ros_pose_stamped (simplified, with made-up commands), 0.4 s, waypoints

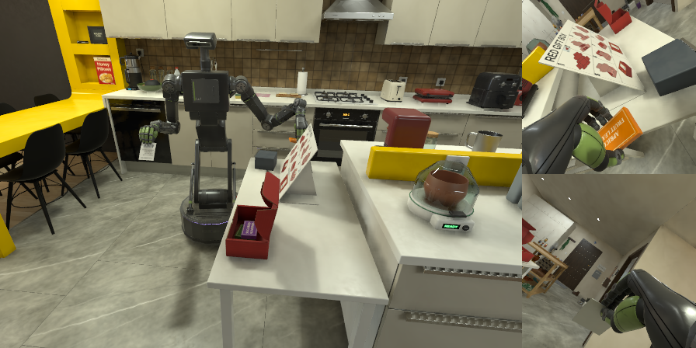R 445 -270 905, 81 -1 -58, 58 0 81, 0, tips 15 39 123, 21 51 125, 4 52 124, -12 53 122, -27 50 109. L 286 562 867, -1 -1 -100, -100 0 1, 50, tips 15 -14 124, 21 -79 125, 4 -79 125, -13 -75 121, -27 -75 110. Base. Camera 1877 199 1394, -90 8 -43, 8 100 2
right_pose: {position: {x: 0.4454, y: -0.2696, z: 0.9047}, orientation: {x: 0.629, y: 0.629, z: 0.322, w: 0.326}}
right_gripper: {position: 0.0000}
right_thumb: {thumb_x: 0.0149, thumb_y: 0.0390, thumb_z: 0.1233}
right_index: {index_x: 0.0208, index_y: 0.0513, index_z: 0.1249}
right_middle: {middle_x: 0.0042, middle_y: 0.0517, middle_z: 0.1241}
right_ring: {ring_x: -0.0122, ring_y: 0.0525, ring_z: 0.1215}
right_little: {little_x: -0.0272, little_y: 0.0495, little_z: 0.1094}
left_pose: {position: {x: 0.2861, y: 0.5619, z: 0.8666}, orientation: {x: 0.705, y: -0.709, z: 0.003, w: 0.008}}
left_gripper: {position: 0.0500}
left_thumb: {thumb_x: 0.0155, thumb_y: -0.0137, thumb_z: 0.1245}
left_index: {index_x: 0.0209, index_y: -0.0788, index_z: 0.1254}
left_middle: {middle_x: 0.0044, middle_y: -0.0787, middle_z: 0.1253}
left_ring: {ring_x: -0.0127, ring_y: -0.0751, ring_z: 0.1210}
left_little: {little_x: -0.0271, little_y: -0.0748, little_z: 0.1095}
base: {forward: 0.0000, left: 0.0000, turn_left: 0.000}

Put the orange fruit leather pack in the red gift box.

right_pose: {position: {x: 0.4453, y: -0.2695, z: 0.9048}, orientation: {x: 0.629, y: 0.629, z: 0.322, w: 0.326}}
right_thumb: {thumb_x: 0.0152, thumb_y: 0.0417, thumb_z: 0.1221}
right_index: {index_x: 0.0204, index_y: 0.0483, index_z: 0.1240}
right_middle: {middle_x: 0.0043, middle_y: 0.0500, middle_z: 0.1232}
right_little: {little_x: -0.0272, little_y: 0.0494, little_z: 0.1094}
left_pose: {position: {x: 0.2860, y: 0.5622, z: 0.8670}, orientation: {x: 0.705, y: -0.709, z: 0.002, w: 0.008}}
left_gripper: {position: 0.0349}
left_thumb: {thumb_x: 0.0163, thumb_y: -0.0269, thumb_z: 0.1232}
left_index: {index_x: 0.0212, index_y: -0.0709, index_z: 0.1247}
left_middle: {middle_x: 0.0046, middle_y: -0.0737, middle_z: 0.1243}
left_ring: {ring_x: -0.0128, ring_y: -0.0758, ring_z: 0.1209}
left_little: {little_x: -0.0271, little_y: -0.0746, little_z: 0.1095}
base: {forward: 0.0731, left: -0.0889, turn_left: 0.147}
